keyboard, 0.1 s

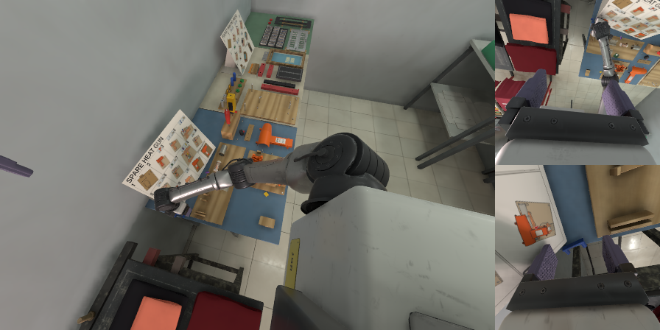R -322 810 176, 1 100 0, 94 -1 -35, 76. L -328 197 46, 0 100 0, 26 0 97, 94. Base. Head -75 63. Camera 1717, 0 89 46, 100 0 0

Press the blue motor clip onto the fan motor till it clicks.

R> a2 f1 s1 z2
